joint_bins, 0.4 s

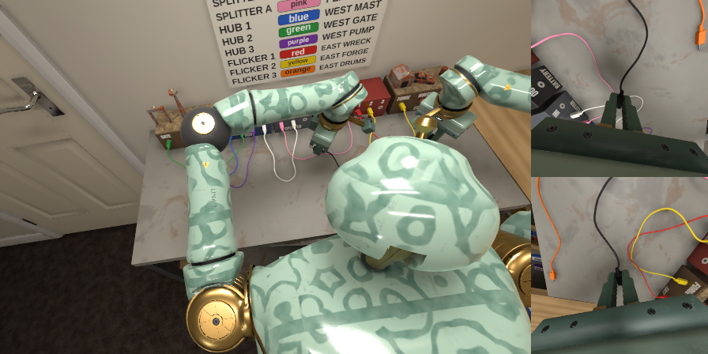R joints 146 63 -113 120 -120 117 -105, 489 -323 107, 8 -16 -98, 87 49 -1, 11. L joints 134 4 -99 90 -108 109 -78, 513 -21 104, 10 13 -99, -81 58 0, 11. Torso joints 135. Base. Camera 96 128 692, 51 2 -86, -13 -99 -9

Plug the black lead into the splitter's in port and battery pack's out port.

119 104 136 113 139 111 95 0 130 129 123 117 131 119 74 0 128 128 128 128
